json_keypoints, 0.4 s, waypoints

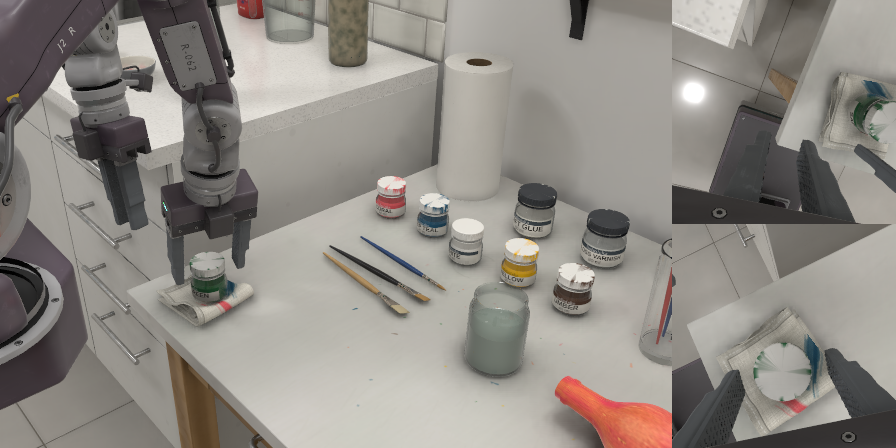R 403 52 57, 7 29 -96, 98 -22 0, 75. L 353 169 101, 2 -15 -99, 15 -98 15, 26. Camera -14 -720 624, 55 66 -50, 77 -64 0
{"right": {"points": [395.5, 17.6, 172.0, 357.3, 62.8, 57.4, 449.6, 41.8, 57.5]}, "left": {"points": [350.1, 187.2, 219.2, 355.9, 146.2, 104.2, 349.2, 191.6, 97.1]}}

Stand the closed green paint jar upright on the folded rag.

{"right": {"points": [390.3, -5.4, 211.7, 352.1, 40.7, 97.4, 444.5, 20.2, 97.5]}, "left": {"points": [349.9, 186.7, 219.3, 355.7, 145.8, 104.3, 349.0, 191.1, 97.2]}}
